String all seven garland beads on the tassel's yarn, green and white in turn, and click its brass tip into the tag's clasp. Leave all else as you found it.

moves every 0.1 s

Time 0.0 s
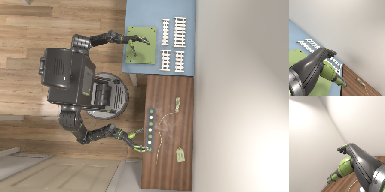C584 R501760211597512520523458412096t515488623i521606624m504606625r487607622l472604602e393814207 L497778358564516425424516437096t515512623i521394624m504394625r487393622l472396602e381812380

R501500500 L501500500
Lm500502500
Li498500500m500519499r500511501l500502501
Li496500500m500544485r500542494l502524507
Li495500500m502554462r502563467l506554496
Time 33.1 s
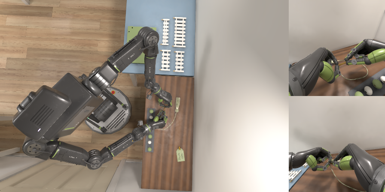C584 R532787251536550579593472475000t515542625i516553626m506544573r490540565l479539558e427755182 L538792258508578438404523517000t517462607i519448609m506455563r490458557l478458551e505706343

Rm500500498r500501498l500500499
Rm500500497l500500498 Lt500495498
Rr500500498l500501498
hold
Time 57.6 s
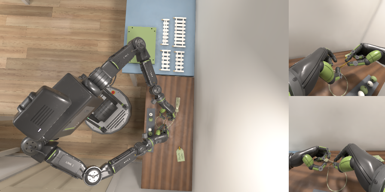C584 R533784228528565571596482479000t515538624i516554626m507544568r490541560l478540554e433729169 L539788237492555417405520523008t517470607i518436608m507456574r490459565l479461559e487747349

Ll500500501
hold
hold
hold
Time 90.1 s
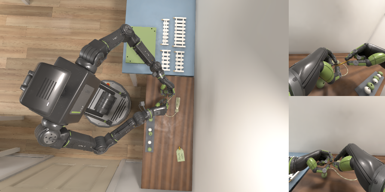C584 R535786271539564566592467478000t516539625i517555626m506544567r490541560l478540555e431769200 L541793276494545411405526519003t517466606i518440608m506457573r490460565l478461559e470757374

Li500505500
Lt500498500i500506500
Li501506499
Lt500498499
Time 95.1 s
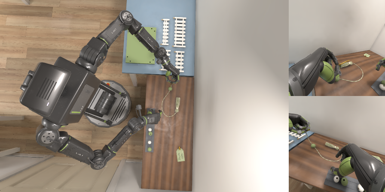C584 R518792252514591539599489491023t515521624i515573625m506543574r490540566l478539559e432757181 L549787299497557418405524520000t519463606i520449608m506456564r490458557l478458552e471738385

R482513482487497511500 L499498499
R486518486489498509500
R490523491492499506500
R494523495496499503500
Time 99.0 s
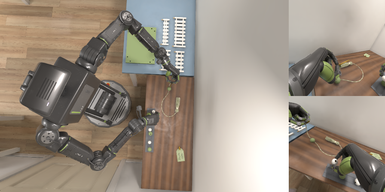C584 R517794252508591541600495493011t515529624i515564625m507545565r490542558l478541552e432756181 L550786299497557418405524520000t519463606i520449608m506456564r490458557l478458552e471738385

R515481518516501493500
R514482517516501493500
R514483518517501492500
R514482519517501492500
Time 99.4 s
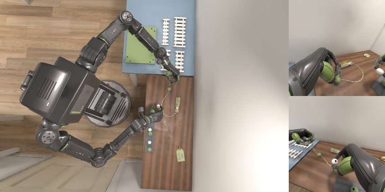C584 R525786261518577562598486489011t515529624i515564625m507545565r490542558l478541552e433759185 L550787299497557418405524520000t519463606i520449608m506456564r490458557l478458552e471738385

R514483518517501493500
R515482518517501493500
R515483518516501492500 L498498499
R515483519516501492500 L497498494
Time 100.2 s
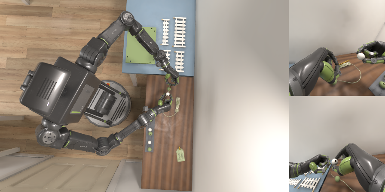C584 R538774278530539587594475479011t515529624i515564625m507545565r490542558l478541552e437764200 L548786294497557418405524520000t519463606i520449608m506456563r490458557l478458552e473739384

hold
hold
hold
hold
hold
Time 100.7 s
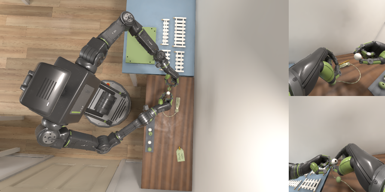C584 R539774279531539587594475478011t515529624i515564625m507545565r490542558l478541552e437764201 L548786293497557418405524520000t519463606i520449608m506456564r490458557l478458552e473739383

hold
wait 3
L495493495502499500500
L493489490503499499500
L493489489
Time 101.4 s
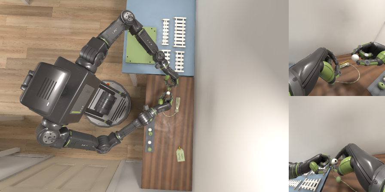C584 R539774279531539587594475478011t515529624i515564625m507545565r490542558l478541552e437764201 L547784291498559419405524520000t519463606i520449608m506456564r490458557l478458552e474736384

L494491491501500500500
L495492492
L496492492
L495492492
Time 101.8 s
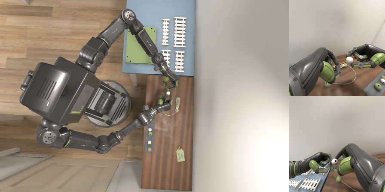C584 R539774279531539587594475478011t515529624i515564625m507545565r490542558l478541552e437764201 L545781287498560420405524520000t519463606i520449608m506456564r490458557l478458552e475733384

L495493492t500496499
L496495495
hold
hold
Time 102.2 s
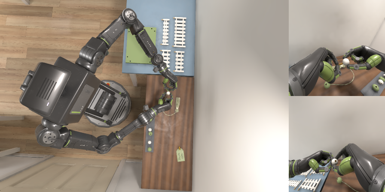C584 R539774279531539587594475478011t515529624i515564625m507545565r490542558l478541552e437764201 L544779285498560420405524520000t519463606i520448608m506456564r490458557l478458552e476732384

hold
hold
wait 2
Rt501505499i501496499
Rt500501500i500499500
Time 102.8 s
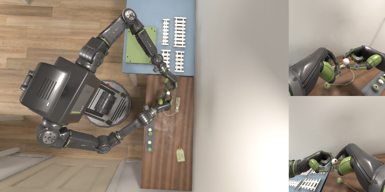C584 R539774279531539587594475478011t515529624i515564625m507545565r490542558l478541552e437764201 L544779285498560420405524520000t519463607i520448608m506456563r490458557l478458552e476732384

Rt500498500i500501500
Rt500496500i500503500
Ri500503500
hold
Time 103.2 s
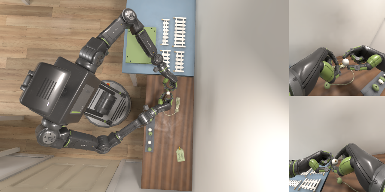C584 R539774279531539587594475478016t515525624i515567625m507545565r490542558l478541552e437764201 L544779285498560420405524520000t519463607i520448608m506456564r490458557l478458552e476732384

Ri500502500m500499504r500499504l500500502
Rt500499500i500502500m500499507l501498503
Rm500499507l501499505
Rm500500505r500500502
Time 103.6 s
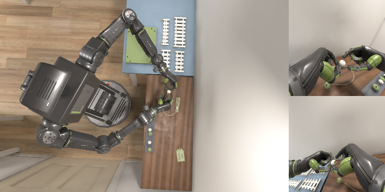C584 R539774279531539587594475478017t515524624i515569625m507543571r490541562l479539556e437764201 L544779285498560420405524520000t519463607i520448608m506456564r490458557l478458552e476732384

R498498497r500500502l500500503
R495494490r500500502
R492490484r500500502l500500502
R492489482r500500502
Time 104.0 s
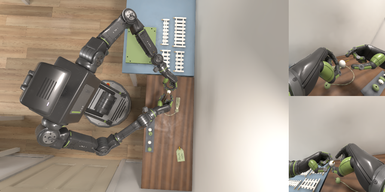C584 R537772275531539587594475478018t515524624i515570625m507544574r490541564l479539559e436764197 L544779285498560420405524520000t519463607i520448608m506456563r490458557l478458552e476732384

R493491484
R495494491
hold
hold
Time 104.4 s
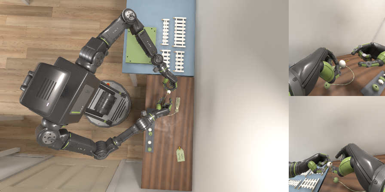C584 R536770271531539587594475478018t515524624i515570625m507544574r490541565l479539560e434763193 L544779285498560420405524520000t519463607i520448608m506456564r490458557l478458552e476732384

hold
hold
hold
R497504495493502501500t500504500i500496500 L497505494
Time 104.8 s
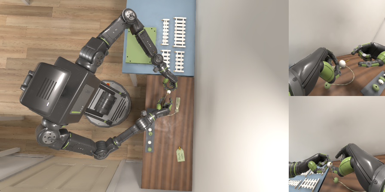C584 R536770271531539587594475478018t515524624i515570625m507544574r490541565l479539560e434763193 L544779285498560420405524520000t519463607i520448608m506456564r490458557l478458552e476732384

R495510490487504502500 L496511489500500499500
R495513490485504503500t500504500i500496500e496505502 L496513487
R497513491485504503500t500503500i500496500e500502502 L496513488
R500513499489503502500t500503500i500496500e502502508 L496513489
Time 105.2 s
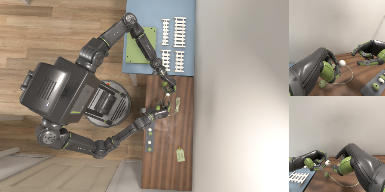C584 R535776267533558575594474478011t515529624i516565625m507544574r490541565l479539560e432766194 L543785280498560420405525520000t519463607i520448608m506456564r490458557l478458552e477739381

R502512508495502501500t500499500i500499500 L496512490
R502506507t500504499i500495499m500500499r500500499l500500499 L497507494
R500501502t500502500i500499500m499500501r500499501l500499500
Rt500503499i500497499m499500500r500499500
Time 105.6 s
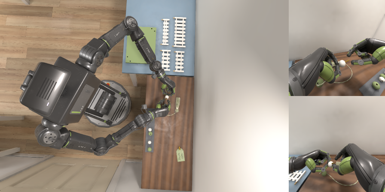C584 R536780269534561571594474478006t515531624i516561625m506544573r490540565l478539559e433767198 L542789278498560420405525520000t519463607i520448608m506456564r490458557l478458552e477743379

Rt501505499i501494499m500500497r500500497l501500497 L498498499
Rt500499500i500499500m500500501r500501500l501500500
Rt500503500i500497500m500500499r500500499l500501499
Rt499498501i499504501m500500502r500500502l500500502
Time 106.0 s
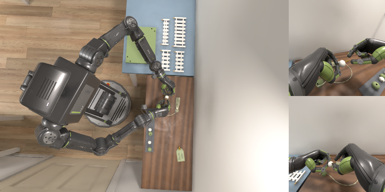C584 R536780269534561571594474478003t516533623i516558625m506543573r490540565l479539559e433767198 L542789278499560420405525520000t519463607i520448608m506456564r490458557l478458552e477743379

hold
R499499501t499502501i500497501
R501504505500499500500i501496500
R502509508500498501500t500505500i501494500
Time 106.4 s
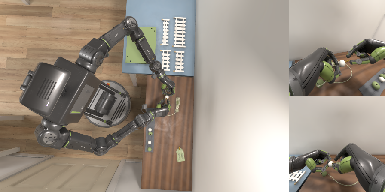C584 R536781270533561571594474478001t515535624i516557626m506543574r490540566l479539560e433767199 L542789278499560420405525520000t519463607i520448608m506456564r490458557l478458552e477743379

R502506506t501505500i501494500
Rt500505500
Rt500500499
Rt500503498i500496498m500500499r500500499l500500499
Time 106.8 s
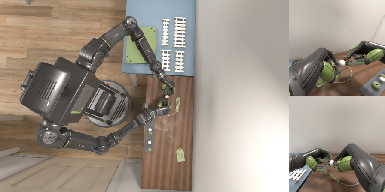C584 R537783271532562572595475480000t515537625i517554626m506543574r490540566l479539560e434766200 L542789278499560420405525520000t519463607i520448608m506456564r490458557l478458552e477743379

Rm500500497r500500498l500500498
Rt501506499i501495499r500500497l500500497
Rm500500497
hold
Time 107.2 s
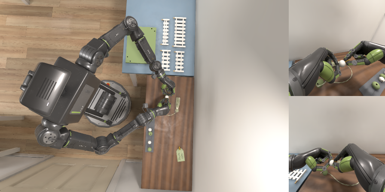C584 R537783271532562572595475479000t515538624i517553626m506544571r490540563l479539557e434766200 L542789278499560420405525520000t519463607i520448608m506456564r490458557l478458552e477743379

hold
Rm500500499r500501499l500501499
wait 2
Rt501506498i500494498r500500499 Lt500498499i500502499
Rm500500499l501500499 Lt500501500i500501500
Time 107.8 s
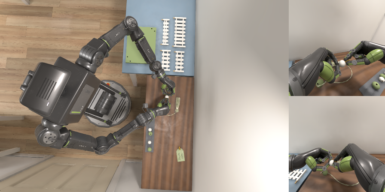C584 R537783271532562572595475479000t515538624i516553626m506544569r490541561l478540556e434766200 L542789278499560420405525520000t519463607i519448608m506456563r490458557l478458552e477743379

Rr499500499 Lt500502500i500498500
Rm500500499r499500499 L499498500t500504500i500495500
Rm500500499 Lt500509500i499488500m500501503r500500502l500500501
Lt499508500m500500506r500502503l501502503
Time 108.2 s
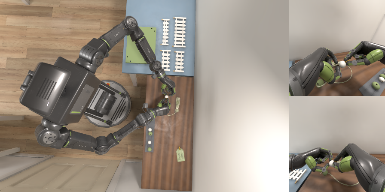C584 R537783271532562572595475479000t515538624i516553626m506544568r490541561l479540555e434766200 L542789278499560420405525520006t519469607i519440608m506456565r490458558l478459552e477743379

Li499494500m500500506r500503504l500501503
Lt499499500i499498500m500500506r500502504l501502504
Lm500500505r500502503l501502503
Lr500500502l501501503
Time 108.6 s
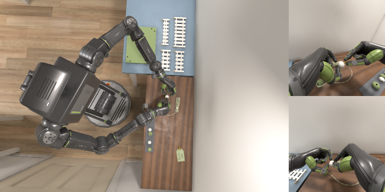C584 R537783271532562572595475480000t515538624i516553626m506544568r490541561l479540555e434766200 L542789278499560420405525520009t518470607i518436608m506456573r490461563l479462557e477743379

L498497502498501500500m500500502r500500502
L498495506493503501500
L498494509490503502500r500500502l500500502
L498494511490503502500
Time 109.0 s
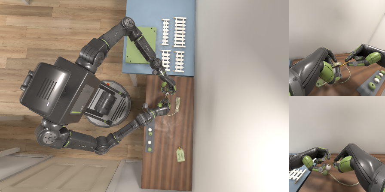C584 R537783271532562572595475480000t515538624i516553626m506544568r490541561l479540555e434766200 L542787281495551414405525521008t518470606i518436608m506456574r490461565l479461559e473746380

L499495508493502501500r500499501
L499497503e494508499
L499498500499500500500e497505499
hold
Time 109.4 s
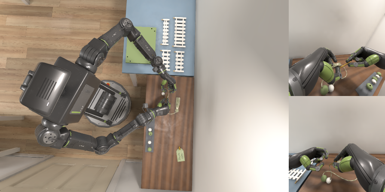C584 R537783271532562572595475480000t515538624i516553626m506544568r490541561l479540555e434766200 L542786282493547412406525521008t518470606i518436608m506456574r490460566l479461560e470749380

hold
hold
hold
hold
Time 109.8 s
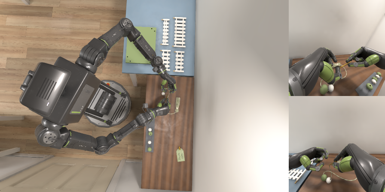C584 R537783271532562572595475480000t515538624i516553626m506544568r490541561l479540555e434766200 L542786282493547412406525521008t518470606i518436608m506456574r490460566l479461560e470749380

hold
hold
hold
hold
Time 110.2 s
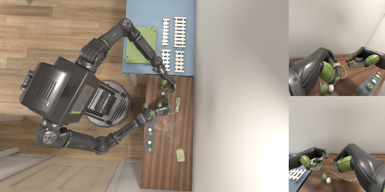C584 R537783271532562572595475480000t515538624i516553626m506544568r490541561l479540555e434766200 L542786282493547412406525521008t518470606i518436608m506456574r490460566l479461560e470749380

hold
hold
hold
hold
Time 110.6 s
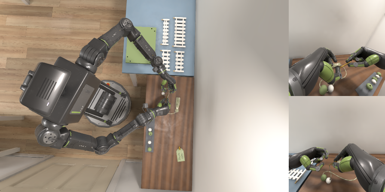C584 R537783271532562572595475480000t515538624i516553626m506544568r490541561l479540555e434766200 L542786282493547412406525521008t518470606i518436608m506456574r490460566l479461560e470749380

L498504494500498502500t500498499i500502499
L497509488501496504500t500497499i500503499m500500497r500500498l500499498
L497508487501495504500t500499499i500502499m499500500r499500500l500499500
L498505490501495503500t500498499i500502499m500500498r500500498l500500498
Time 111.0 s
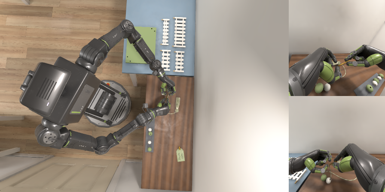C584 R537783271532562572595475479000t515538624i516553626m506544568r490541561l479540555e434766200 L542789278496547412403520515005t518468605i518439607m506457573r490460565l478460559e471751378

L498503494500497502500t500501501i500500501m500500502r500500501l501500501
L498500498500499501500t500499500i500502500m500500501r501500500l501500500
Lt500500501i500500501m500500502r500500502l500500501
hold
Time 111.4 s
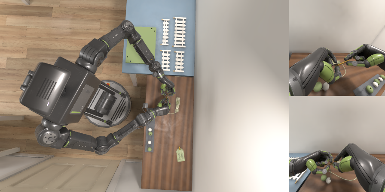C584 R537783271532562572595475480000t515538624i516553626m506544568r490541561l479540555e434766200 L541790277497547412403519514004t518467606i518439608m506457574r490460566l479461559e472751377

Lt500496500i501505500
hold
Lt500496500i500505500
Li500505500
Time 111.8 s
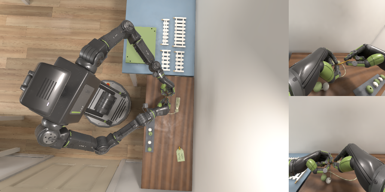C584 R537783271532562572595475480000t515538624i516553626m506544568r490541561l479540555e434766200 L541790277497547412403519514000t518463606i519444608m506457574r490460566l478461559e472751377

Li500505500
Lt500498500
Lt500500499i500502499
Lt501496497i501504497m500500497r500500498l501500498
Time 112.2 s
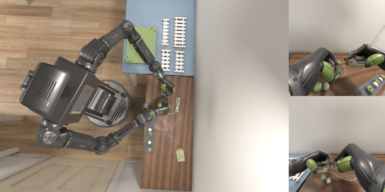C584 R537783271532562572595475480000t515538624i516553626m506544568r490541561l479540555e434766200 L542790277497547412403519514000t517463606i519447608m506457574r490460566l478461559e472751377

Lt501493495i502507494r500500497
Li502507495m500500497r500500497l501499497
Lt501492496i501508496m500500497r500500497
Lm500500497r500500497l501500498
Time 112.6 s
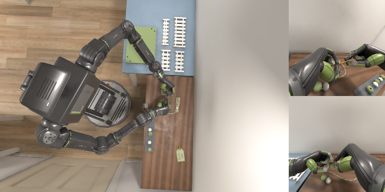C584 R537783271532562572595475480000t515538624i516553626m506544568r490541561l479540555e434766200 L542790277497547412403519514000t518461605i522448608m506457570r490460562l479460556e472751377

Lm500500497r500500497l500500498
Lt501492496i500509494m500500497r500500497l500500498
Lm500500497r500500497l500500498
hold
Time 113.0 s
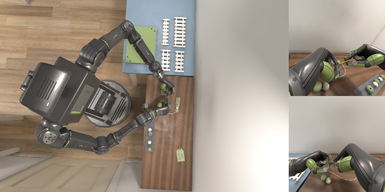C584 R537783271532562572595475479000t515538624i516553626m506544568r490541561l479540555e434766200 L541790277497547412403519514000t518462605i519449607m507456566r490460559l479460553e472751377

Li502508496m500500497r500499498l500499498
hold
hold
Lt502491495i502508495m500499499r500499499l500499499
hold
